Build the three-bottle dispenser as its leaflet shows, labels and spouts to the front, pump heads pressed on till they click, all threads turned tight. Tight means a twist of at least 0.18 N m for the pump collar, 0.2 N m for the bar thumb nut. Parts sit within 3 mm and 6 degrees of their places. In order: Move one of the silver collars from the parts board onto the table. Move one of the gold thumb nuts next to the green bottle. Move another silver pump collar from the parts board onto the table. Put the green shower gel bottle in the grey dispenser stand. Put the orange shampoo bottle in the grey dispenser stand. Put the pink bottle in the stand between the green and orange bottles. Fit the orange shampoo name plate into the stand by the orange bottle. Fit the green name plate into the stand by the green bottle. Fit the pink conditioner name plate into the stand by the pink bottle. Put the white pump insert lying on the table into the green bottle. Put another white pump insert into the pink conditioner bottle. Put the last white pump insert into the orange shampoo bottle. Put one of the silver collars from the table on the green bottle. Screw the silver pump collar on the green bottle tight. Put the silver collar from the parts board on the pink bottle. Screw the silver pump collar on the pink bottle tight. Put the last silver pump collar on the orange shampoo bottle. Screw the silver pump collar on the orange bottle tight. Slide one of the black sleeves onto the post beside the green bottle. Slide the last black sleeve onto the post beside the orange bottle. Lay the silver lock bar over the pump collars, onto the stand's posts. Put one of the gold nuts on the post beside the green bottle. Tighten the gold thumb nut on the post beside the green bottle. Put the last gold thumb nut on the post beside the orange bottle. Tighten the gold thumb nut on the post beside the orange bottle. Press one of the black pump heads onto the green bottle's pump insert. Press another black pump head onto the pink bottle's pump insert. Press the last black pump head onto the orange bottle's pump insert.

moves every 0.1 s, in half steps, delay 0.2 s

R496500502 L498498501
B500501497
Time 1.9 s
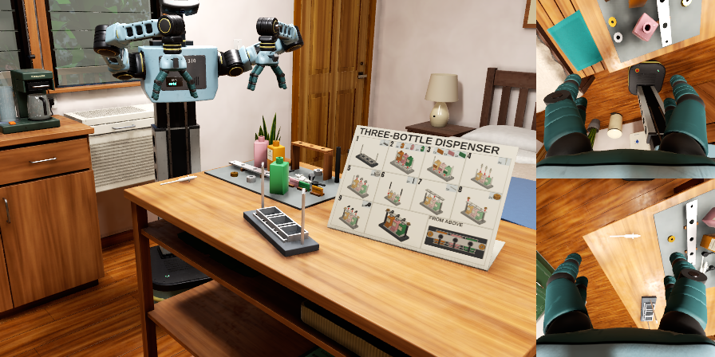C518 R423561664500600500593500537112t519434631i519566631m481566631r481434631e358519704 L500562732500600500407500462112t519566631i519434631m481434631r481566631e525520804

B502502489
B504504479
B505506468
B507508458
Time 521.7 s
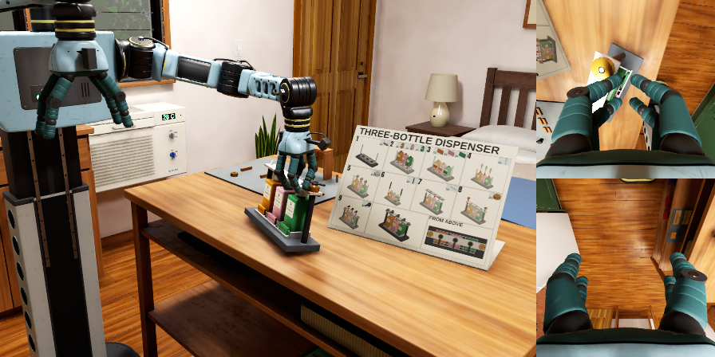C518 R426542451500600500574500567112t519434631i519566631m481566631r481434631e352501465 L518595530501600500431500428011t519514631i519488631m481487631r481514631e479541596

hold
L501500502500500500500
hold
L501500502i500490503
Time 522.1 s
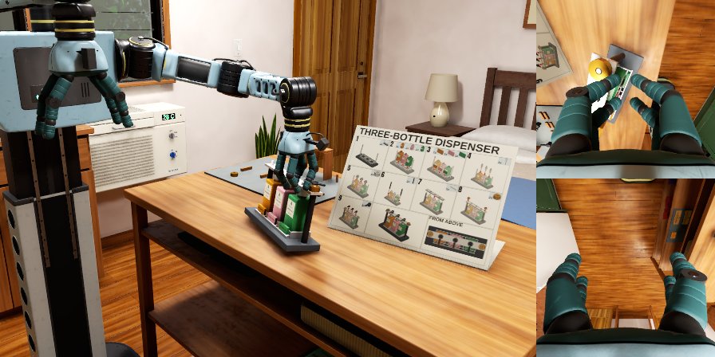C518 R426542451500600500574500567112t519434631i519566631m481566631r481434631e352501465 L518595530501600500427500431012t519514631i519486631m481486631r481514631e479541596

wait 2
L498500501500500500500
Li500491502
hold
L502500504
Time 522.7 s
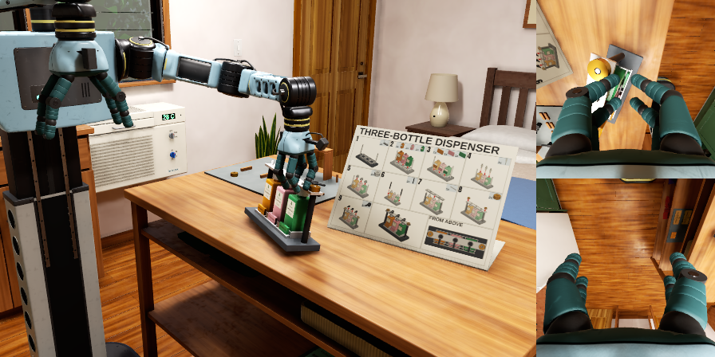C518 R426542451500600500574500567112t519434631i519566631m481566631r481434631e352501465 L518595530501600500427500432013t519514631i519485632m481486631r481514631e479541596

hold
Lt500511500i500480500m500488500r500511500
Lt500514500i500475499m500486500r500514500
Li500473499
Li500476499m500493500
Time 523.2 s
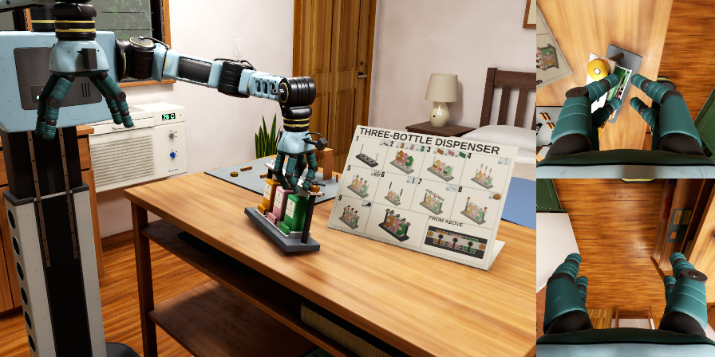C518 R426542451500600500574500567112t519434631i519566631m481566631r481434631e352501465 L518595530501600499426500433017t519516632i519483632m481484631r481516631e479541597

Li500481499
hold
Li500490500
Li500491501
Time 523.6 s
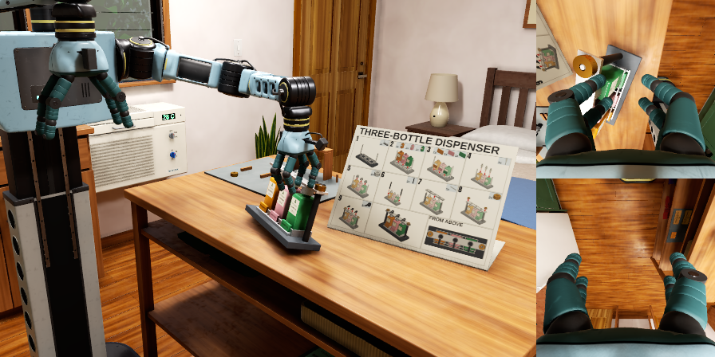C518 R426542451500600500574500567112t519434631i519566631m481566631r481434631e352501465 L518595530501600499426500433046t519528632i519466630m481473631r481528631e479540597

Li500493501
Li500494502
Li500495502
Li500496502
Li500496502
Li500496502
Li500495501
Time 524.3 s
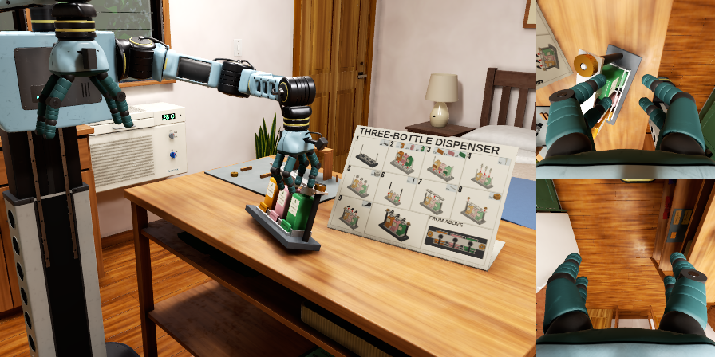C518 R426542451500600500574500567112t519434631i519566631m481566631r481434631e352501465 L518594530501600499426500433044t519528632i519468631m481472631r481528631e479540597

Li500495501
hold
hold
L501504502
L498506501500496500500
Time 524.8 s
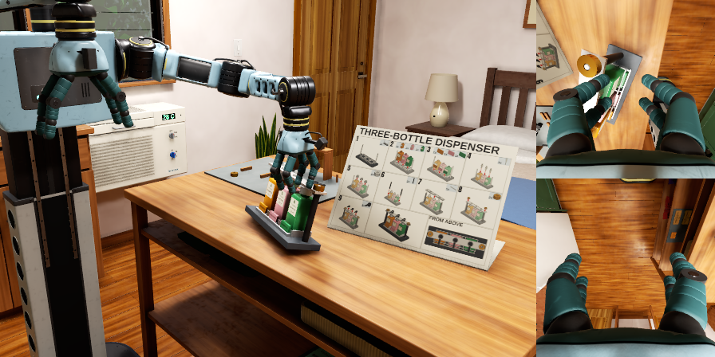C518 R426542451500600500574500567112t519434631i519566631m481566631r481434631e352501465 L518594530501600500426500432040t519528632i519472631m481472631r481528631e479540597

L496506500
L493508499
L492508497
L490508498i500492501
L489508497
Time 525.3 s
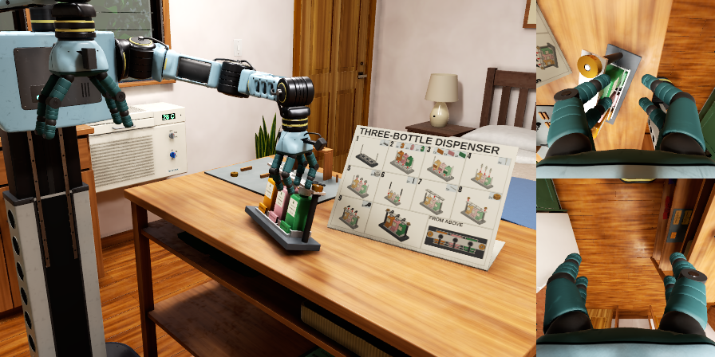C518 R426542451500600500574500567112t519434631i519566631m481566631r481434631e352501465 L517595530501600500427501432039t519528632i519473631m481472631r481528631e479541597

L489510497i500491501
L489510497
L490510498i500490501
L490510498
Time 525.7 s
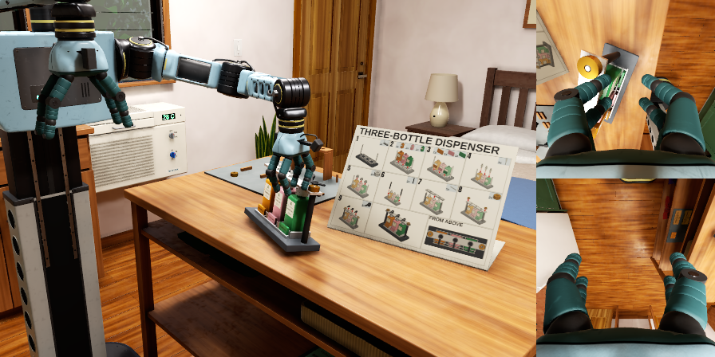C518 R426542451500600500574500567112t519434631i519566631m481566631r481434631e352501465 L515595529501600500427501432038t519528631i519474631m481472631r481528631e479541597

L492510497i500488502
L492510497i500487502
L492510497
L492510497i500486502
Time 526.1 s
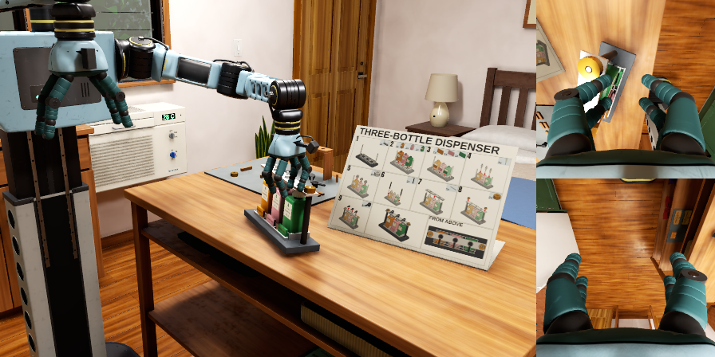C518 R426542451500600500574500567112t519434631i519566631m481566631r481434631e352501465 L513596528501600500427501432037t519528632i519475630m481472631r481528631e478542597

L492510497i500485502
L495508498
L496508500i500484502
L496508500i500483502
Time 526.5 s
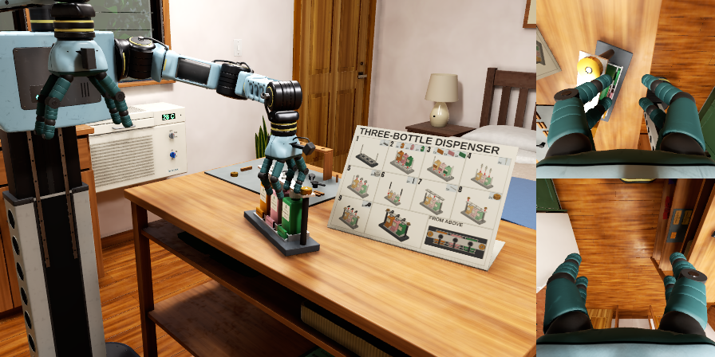C518 R426542451500600500574500567112t519434631i519566631m481566631r481434631e352501465 L511597527501600500427501432037t519528632i519475630m481472631r481528631e478542597

L496508500i500483502
L496510500
L496510500i500485502
L494508501
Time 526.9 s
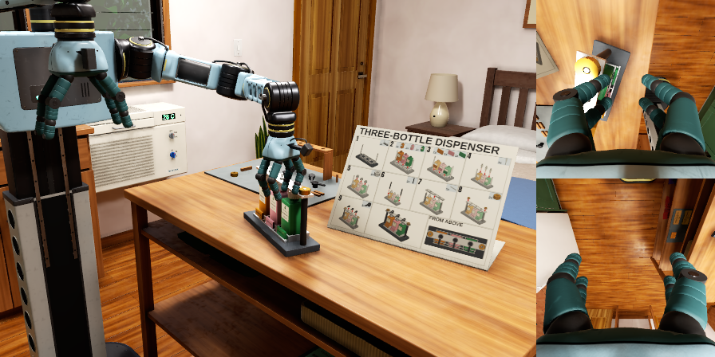C518 R426542451500600500574500567112t519434631i519566631m481566631r481434631e352501465 L509597526502600499427501432040t519528632i519472631m481472631r481528631e478542597

L494508501
L494506501
L493504499i500489501
L493500499i500491500
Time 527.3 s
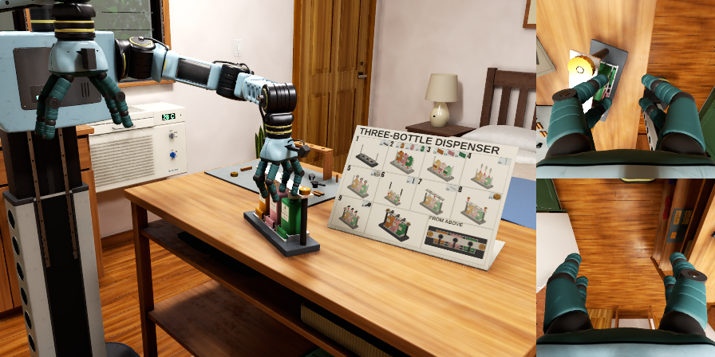C518 R426542451500600500574500567112t519434631i519566631m481566631r481434631e352501465 L508598525502600500427501432043t519528632i519469632m481472631r481528631e478543597

L491500500i500493500
L494500501i500495500
Li500498500
Li500500499
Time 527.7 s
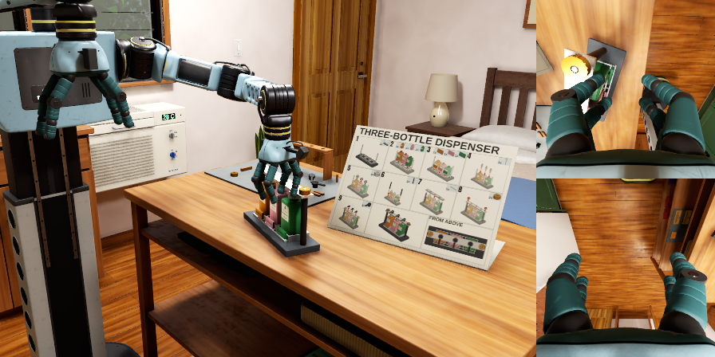C518 R426542451500600500574500567112t519434631i519566631m481566631r481434631e352501465 L507598525501600500427501432048t519528632i519464632m481472631r481528631e478543597

Li500502499
Li500503499
Li500506500
Li500506500
Li500505500
L496492500t500497500i500506500m500502500r500498500
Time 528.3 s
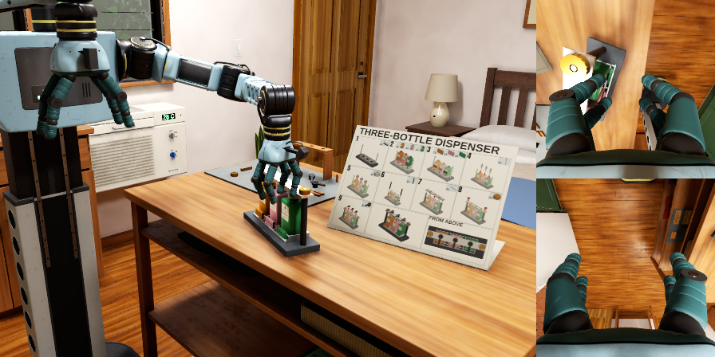C518 R427542451500600500574500567112t519434631i519566631m481566631r481434631e352501465 L507599525501600500427500431046t519528632i519466632m481472631r481528631e478543597

L496478500t500495499i500506499m500507499r500493499
L497464499500494500500t500498500i500503500m500502500r500498500
L500456500500480500500
L512462501500456500500t500501500
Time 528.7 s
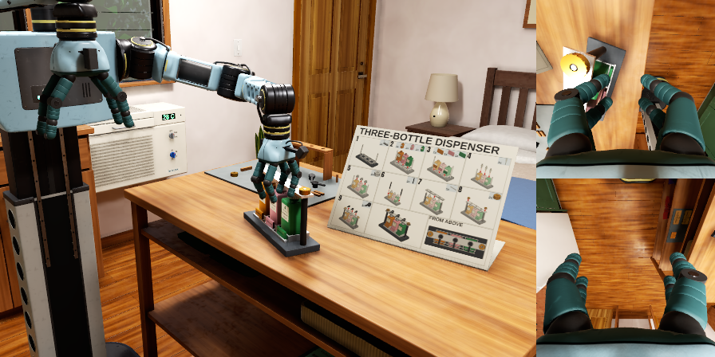C518 R427542451500600500574500567112t519434631i519566631m481566631r481434631e352501465 L507598525501600500427500431037t519526631i519473632m481474631r481526631e478543597

L524476503500424500500
L536488504501398502500
L542494503499382503500
L545498504500378500500
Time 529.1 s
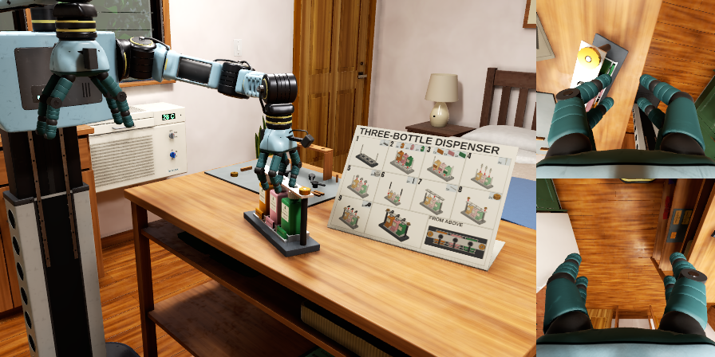C518 R426542451500600500574500567112t519434631i519566631m481566631r481434631e352501465 L508592525501600500443500418035t519526631i519474632m481475631r481525631e479541596

L545500504500376500500
L536504504500396500500
L522514502500432500500
L508522503501466497500
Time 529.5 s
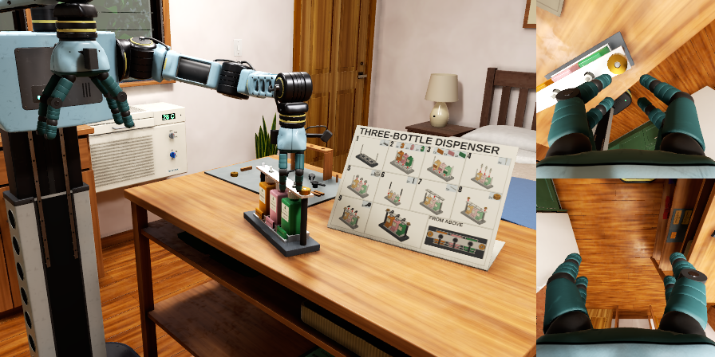C518 R427542451500600500574500567112t519434631i519566631m481566631r481434631e352500465 L516592525499600500505500400036t519526631i519474632m481475631r481525631e478541592

L501524502
L498518501
hold
hold
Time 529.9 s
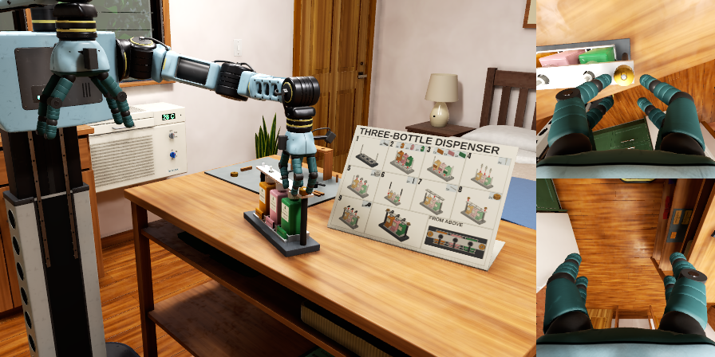C518 R427542451500600500574500567112t519434631i519566631m481566631r481434631e352500465 L519594525500600500534500406036t519526631i519474632m481475631r481525631e478542590

L496500502
hold
hold
L497498504
L497498506
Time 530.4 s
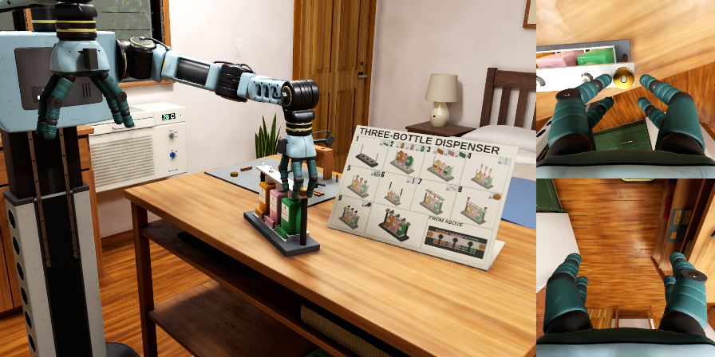C518 R426542451500600500574500567112t519434631i519566631m481566631r481434631e352500465 L519596525500600500534500406036t519526631i519474632m481475631r481525631e478542590

hold
hold
hold
hold
Lt500488500i500513499m500512500r500488500
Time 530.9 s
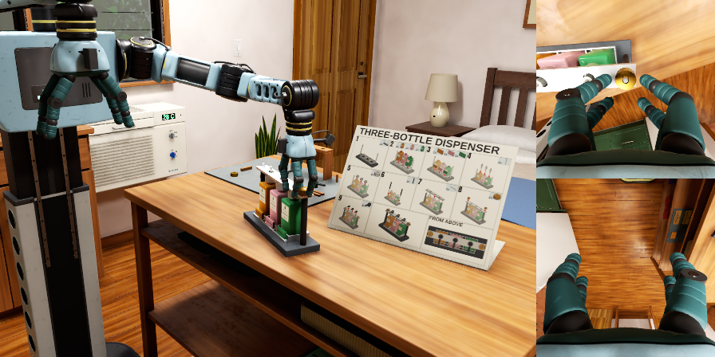C518 R427542451500600500574500567112t519434631i519566631m481566631r481434631e352500465 L519596526500600500534500406036t519526631i519474632m481475631r481525631e478542591

hold
Lt500491500i500509500m500509500r500491500
Lt500493496i500513495m500511495r500489495
Lt500482490i500530484m500525486r500475486
Lt500473485i500541473m500534476r500466476
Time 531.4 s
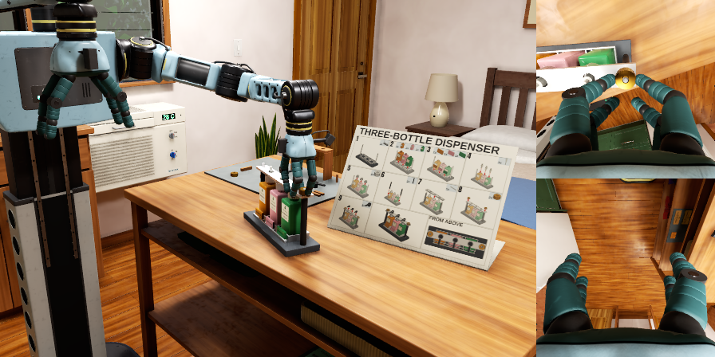C518 R426542451500600500574500567112t519434631i519566631m481566631r481434631e352500465 L519596526500600500534500406023t519519632i519480632m481483631r481517631e478542591

Lt500472485i500541472
Lt500470484i500543471m500528480r500472480
hold
Li500543470
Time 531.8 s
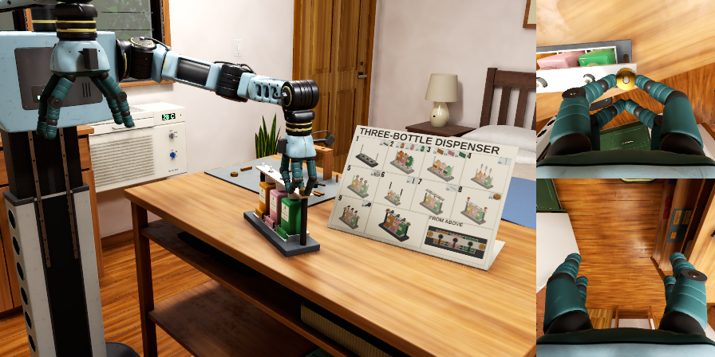C518 R427542451500600500574500567112t519434631i519566631m481566631r481434631e352501465 L519596526500600500534500406019t518518630i519482631m481495626r481505626e478542591

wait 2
L496496500498506501500
L494498501498512501500
L495498503498516501500
L493498504499518498500
L495498503499514498500
